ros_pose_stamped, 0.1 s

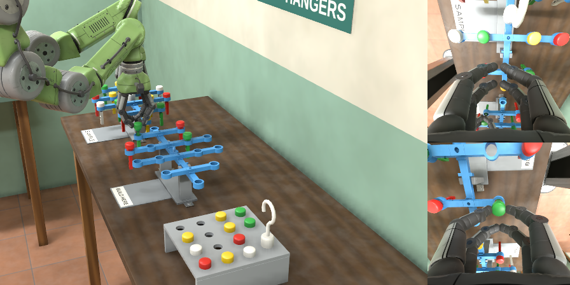R 428 131 979, 0 0 -100, -100 -1 0, 19, tips 18 -17 147, 18 18 146, -18 7 142, -18 -5 142. L 471 330 1010, -1 0 -100, 100 1 -1, 3, tips 18 9 147, 18 -9 147, -18 -10 147, -18 10 147. Base. Camera 76 -1335 1584, 34 84 -41, 93 -38 0
right_pose: {position: {x: 0.4278, y: 0.1310, z: 0.9792}, orientation: {x: 0.712, y: -0.702, z: 0.001, w: 0.001}}
right_gripper: {position: 0.0192}
right_thumb: {thumb_x: 0.0182, thumb_y: -0.0174, thumb_z: 0.1466}
right_index: {index_x: 0.0184, index_y: 0.0178, index_z: 0.1463}
right_middle: {middle_x: -0.0184, middle_y: 0.0067, middle_z: 0.1425}
right_ring: {ring_x: -0.0184, ring_y: -0.0049, ring_z: 0.1422}
left_pose: {position: {x: 0.4707, y: 0.3296, z: 1.0097}, orientation: {x: -0.703, y: -0.711, z: 0.002, w: 0.002}}
left_gripper: {position: 0.0027}
left_thumb: {thumb_x: 0.0184, thumb_y: 0.0094, thumb_z: 0.1466}
left_index: {index_x: 0.0184, index_y: -0.0093, index_z: 0.1469}
left_middle: {middle_x: -0.0184, middle_y: -0.0096, middle_z: 0.1465}
left_ring: {ring_x: -0.0184, ring_y: 0.0098, ring_z: 0.1466}
base: {forward: 0.0000, left: 0.0000, turn_left: 0.000}

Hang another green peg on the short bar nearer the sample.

right_pose: {position: {x: 0.4281, y: 0.1311, z: 0.9672}, orientation: {x: 0.712, y: -0.702, z: 0.001, w: -0.001}}
right_gripper: {position: 0.0046}
right_thumb: {thumb_x: 0.0182, thumb_y: -0.0029, thumb_z: 0.1407}
right_index: {index_x: 0.0184, index_y: -0.0032, index_z: 0.1375}
right_middle: {middle_x: -0.0184, middle_y: -0.0016, middle_z: 0.1382}
right_ring: {ring_x: -0.0184, ring_y: 0.0036, ring_z: 0.1382}
left_pose: {position: {x: 0.4706, y: 0.3297, z: 1.0096}, orientation: {x: -0.703, y: -0.711, z: 0.001, w: 0.003}}
left_index: {index_x: 0.0184, index_y: -0.0092, index_z: 0.1469}
left_middle: {middle_x: -0.0184, middle_y: -0.0095, middle_z: 0.1466}
left_ring: {ring_x: -0.0184, ring_y: 0.0095, ring_z: 0.1467}
base: {forward: -0.0001, left: 0.0000, turn_left: 0.000}
